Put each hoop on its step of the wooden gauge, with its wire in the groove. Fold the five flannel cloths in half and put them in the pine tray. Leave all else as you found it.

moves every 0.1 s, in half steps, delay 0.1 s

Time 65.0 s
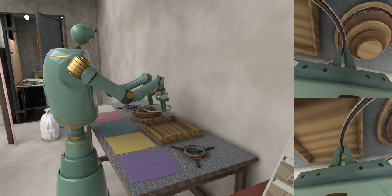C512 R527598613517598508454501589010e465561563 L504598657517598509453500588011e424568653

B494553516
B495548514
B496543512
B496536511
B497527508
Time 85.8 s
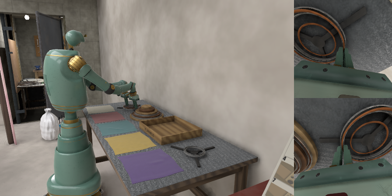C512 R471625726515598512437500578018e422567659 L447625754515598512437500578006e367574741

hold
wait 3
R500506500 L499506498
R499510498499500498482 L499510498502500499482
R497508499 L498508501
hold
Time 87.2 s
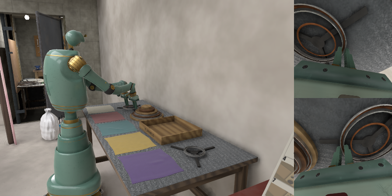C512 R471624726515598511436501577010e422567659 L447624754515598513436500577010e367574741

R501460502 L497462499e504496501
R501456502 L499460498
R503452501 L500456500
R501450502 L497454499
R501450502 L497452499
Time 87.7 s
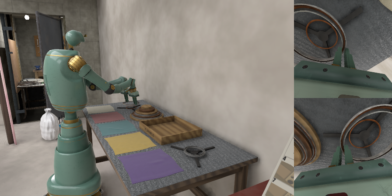C512 R471615725515598511436501577010e422567659 L447615754516598513436500577010e367574740

R501450502 L499454498
R503452501 L499456498
R503454503e510488505 L499458498
R503456501 L499460498e513488500
R503462501 L499466498e511490507
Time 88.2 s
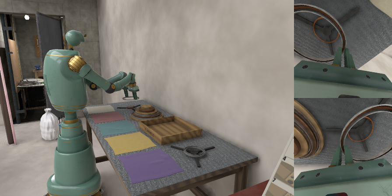C512 R471602725515598511436501577010e424564660 L447602754516598513436500577010e371571737

R501470502 L498472501e509492507
R501480502
L500494500
hold
hold
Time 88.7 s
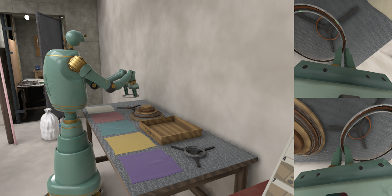C512 R471598725515598511436501577010e424564661 L448598754516598513436500577010e372570738

hold
B500496500
B499488500
B499479500
L500500494 B498470500
B498462500
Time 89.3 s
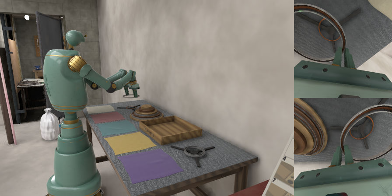C512 R472598721515598511436501577010e426564657 L449598750516598513436500577010e374570734

B497457500
B497450500
B497446500
B497444500
B496443500
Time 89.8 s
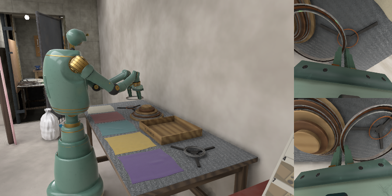C512 R483598699515598511436501577010e437564635 L460598728516598513436500577010e384570712

B496443501
B497444501
B497447500
B497453500
B497459500
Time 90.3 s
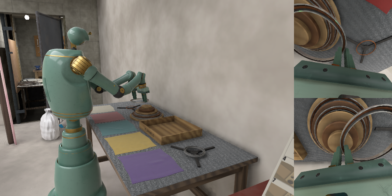C512 R497598670515598511436501577010e451564604 L474598699515598513436500577010e399570681

B498466500
B499474500
B499483500
B499492500
hold
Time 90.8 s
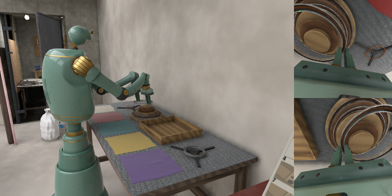C512 R503598658515598511436501577010e456564593 L480598686515598513436500577010e404570670

hold
hold
hold
hold
hold
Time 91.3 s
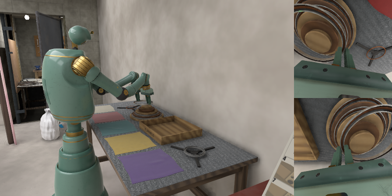C512 R503598657515598511436501577010e456564593 L480598686515598513436500577010e404570670

R505502502500500500500 L505502502500500500500
R514502504 L512502504
R518504504 L516504505
R519506506 L519508506
R519508506 L519510506
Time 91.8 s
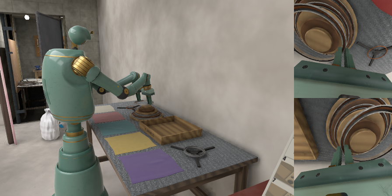C512 R505599658515598511436501577010e458562593 L482598687515598513436500577009e405568671

R516510505 L516512505
R512512504 L512512504
R509514501 L507514502
R504516501 L503516501
R504518501 L503520501
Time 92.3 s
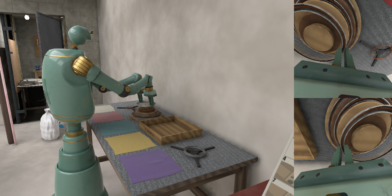C512 R509603659515598511436501577010e459559595 L486602688515598513436500577009e407566674

R503518501 L503520501
R502518499 L501520502
R500516500 L498518501
R500514500 L498516501
R500508500
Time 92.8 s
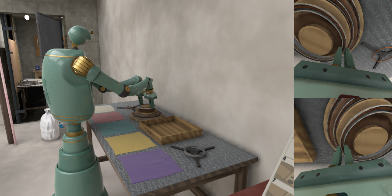C512 R509608660515598511436501577010e459559595 L486607688516598513436500577009e406566675

hold
hold
R502502499 L500504500
R502506499 L500508500
R502506499 L500508500
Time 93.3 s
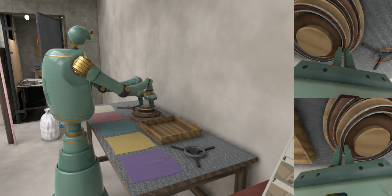C512 R509609660515598511436501577010e459559595 L486609688516598513436500577009e406566675

R499506498 L498508501
hold
R500500500500500500510 L498502501500500500510
R502498499500500500506 L500500500500500500507
hold
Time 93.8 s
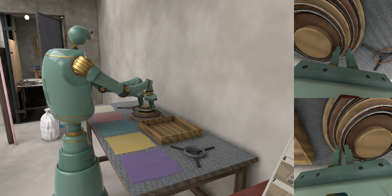C512 R510610660515598511436501577016e459559595 L486610689516598513436500577017e406567676

hold
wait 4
L499498498
hold
hold
hold
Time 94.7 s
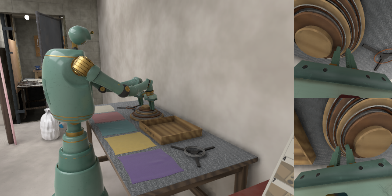C512 R510610659515598511436501577016e459559595 L486610688516598513436500577016e406567675

R500490500 L500480500
R500480500 L500462500
R500474500 L500462500500502500500
R498472501 L500474500501504502496
R498472501 L498484501501512502500
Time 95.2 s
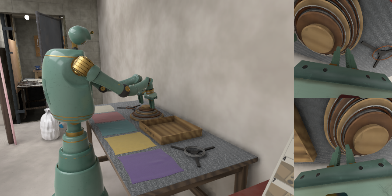C512 R510606659515598511436501577016e459559595 L486603688516598513437500578016e407566674

R500474500 L495494504501518502500
R500480500 L492500507501522504500
R500488500502502499500 L491500510499524504500
R499494496 L488500515499526504500e491504522
R498496494500504500500 L483500519499526504500
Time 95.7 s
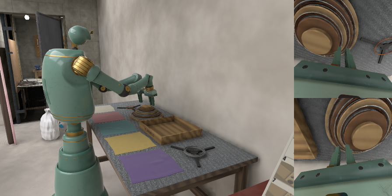C512 R510601659515598512437501577016e459559595 L485602690515598510454498589012e406566677

R499496492499504498500 L479500524501526504500
R499494490501504497500 L476500527501528504500
R497496484502504499500 L472502531499528504500
R498494482502504499500 L469502534499528504500
R499496479499504498500 L467502535499530504500
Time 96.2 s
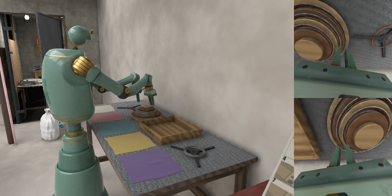C512 R509600656517598512440501580016e459562592 L478603698514599506479497598012e402569683

R496496476499504498500 L468500536500530506500
R495496472502504499500 L467500539502530506500
R495496468502504499500 L467502539501530504500
R496498465500504500500 L466502537499530504500
R496498463500504500500e497518472 L466502537499530504500
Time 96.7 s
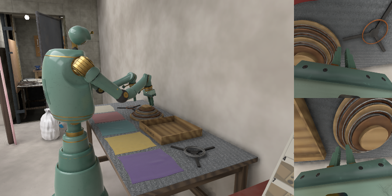C512 R508599649519597512442501582016e457567587 L470603707511599504504496600012e397571689

R495498460500504500500 L469502534499532504500
R494496458499504498500 L472502531500530506500
R493498456502504499500 L472504531502530506500
R494500451502504499500 L474508530501530504500
R493500449500504500500 L474514528499528504500
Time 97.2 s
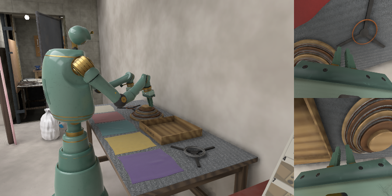C512 R507598637520597513446500584016e454574577 L462604717507600501535496594012e391571696

R494498451500504500500 L476518527499528504500
R494498451500504500500 L478520527501528504500
R493500449 L477522525501526504500
R493500449500504500500 L478524522501524504500
R493500449 L479524524499524504500
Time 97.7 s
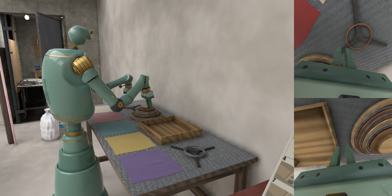C512 R505598623521597513449500586016e451579569 L456610724504600500557498582012e387571701

R494500451499504498500 L481522524499524503500
R493500454 L482522521501522502500
R493500456500502500500 L481522519501520502500
R494500458 L483520519501518502500
R495500461500502500500 L486518515501516502500
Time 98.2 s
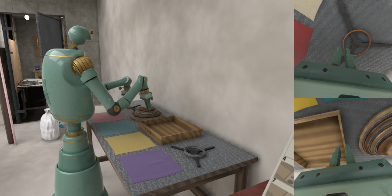C512 R503598612523597513450500587016e448582562 L451615729501600500571499570012e383571704

R495500466500504500500 L487516513501514502500
R497500480 L493510509501508502500
hold
hold
hold
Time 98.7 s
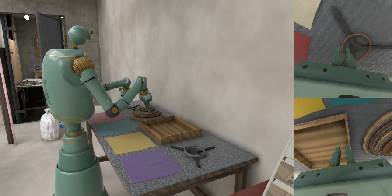C512 R503598607523597512452500588016e446583557 L450618731500600500577500564012e382571706

L499512498
L499524498
L499532498
L500536500
L500534500
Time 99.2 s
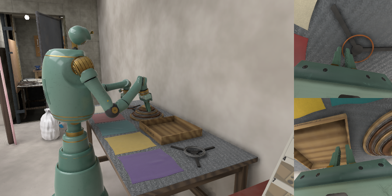C512 R503598607523597512452500588016e446583557 L449624731499600500576500564012e382571705

L500528500
L500516500
hold
hold
L500500500499500498488
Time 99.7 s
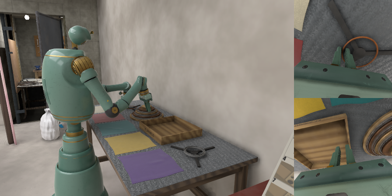C512 R503598607523597512452500588016e446583557 L450629731500600500577500564012e382572705

hold
hold
hold
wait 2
L500488500
L500476500
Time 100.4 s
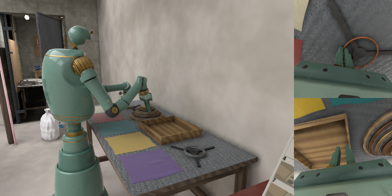C512 R503598607523597512452500588016e446583557 L450629731500600500577500564004e382572705

L499466498
L499462498
L500458500
L500456500
L500454500
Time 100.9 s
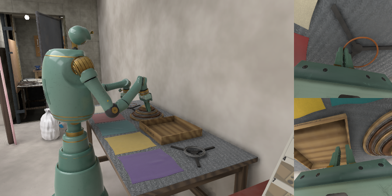C512 R503598607523597512452500588016e446583557 L450619731501600500577500564004e381571706

L500452500
L500454500
L500454500
L500456500
L500460500
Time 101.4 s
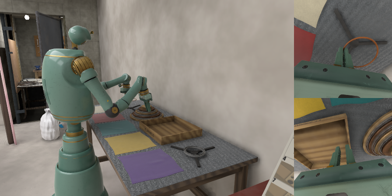C512 R503598607523597512452500588016e446583557 L450607731501600500576500564004e383569707

L500468500
L500472500
L500484500
L500494500
hold
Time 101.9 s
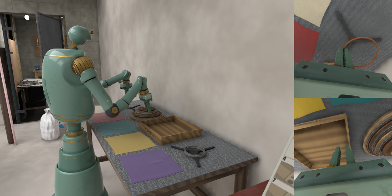C512 R503598607523597512452500588016e446583557 L450600731500600500577500564004e384567709

hold
B500497498
B500489492
B501478483
B501468475
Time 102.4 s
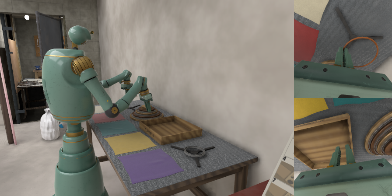C512 R504598603523597512453500588016e446583555 L453600728501600499577500563004e386567707

L502498495503500501500 B500458468
B500450462
B500445458
B500444457
B500443456
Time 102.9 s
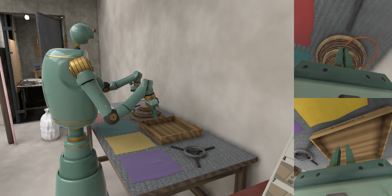C512 R514598562524597509465500594016e450583525 L480600692500600500585500552004e409567683

B500446458
B500452463
B500458468
B500469476
B501480485
